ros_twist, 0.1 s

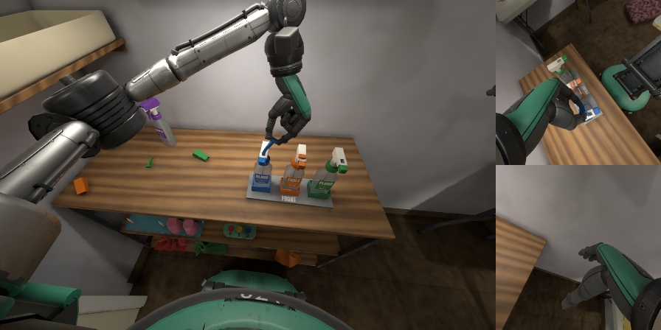R 490 -498 351, 0 0 -100, 99 -17 0, 96, tips 15 -12 123, 21 106 124, 4 106 125, -13 107 122, -28 104 102. L 429 -23 275, -18 41 -89, 10 91 40, 6, tips 15 -31 124, 15 -60 126, 6 -45 63, -10 -43 56, -22 -41 51. Base. Camera 127 8 544, 62 8 -78, 11 -99 -1

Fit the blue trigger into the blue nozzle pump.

right_twist: {linear: {x: 0.000, y: 0.000, z: 0.000}, angular: {x: 0.00, y: 0.00, z: 0.00}}
right_gripper: {position: 0.096}
right_thumb: {thumb_x: 0.000, thumb_y: 0.000, thumb_z: 0.000}
right_index: {index_x: 0.000, index_y: 0.000, index_z: 0.000}
right_middle: {middle_x: 0.000, middle_y: 0.000, middle_z: 0.000}
right_ring: {ring_x: 0.000, ring_y: 0.000, ring_z: 0.000}
right_little: {little_x: 0.000, little_y: 0.000, little_z: 0.000}
left_twist: {linear: {x: 0.005, y: 0.029, z: 0.004}, angular: {x: -0.58, y: 0.07, z: 0.04}}
left_gripper: {position: 0.000}
left_thumb: {thumb_x: 0.000, thumb_y: 0.000, thumb_z: 0.000}
left_index: {index_x: 0.000, index_y: 0.000, index_z: 0.000}
left_middle: {middle_x: 0.000, middle_y: 0.000, middle_z: 0.000}
left_ring: {ring_x: 0.000, ring_y: 0.000, ring_z: 0.000}
left_little: {little_x: 0.000, little_y: 0.000, little_z: 0.000}
cmd_vel: {linear: {x: 0.000, y: 0.000}, angular: {z: 0.00}}
